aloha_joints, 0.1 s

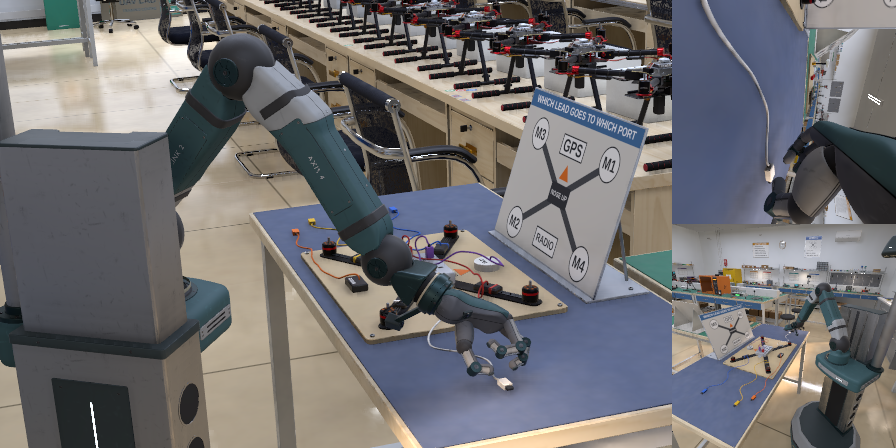R joints 95 30 118 -27 -60, -14 -600 20, -57 -48 -67, 63 -78 3, 13, tips 17 27 106, 18 67 108, 7 44 74. Torso joints 529. Base. Camera -1416 -894 705, 89 34 -30, 34 -94 -6
[1.658, 0.518, 2.068, -0.472, -1.050, 0.13, 0.017, 0.027, 0.106, 0.018, 0.067, 0.108, 0.007, 0.044, 0.074, 0.529, 0.000, 0.000, 0.000]

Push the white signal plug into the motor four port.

[1.661, 0.532, 2.060, -0.477, -1.052, 0.13, 0.017, 0.027, 0.106, 0.017, 0.067, 0.108, 0.007, 0.044, 0.073, 0.529, 0.000, 0.000, 0.000]
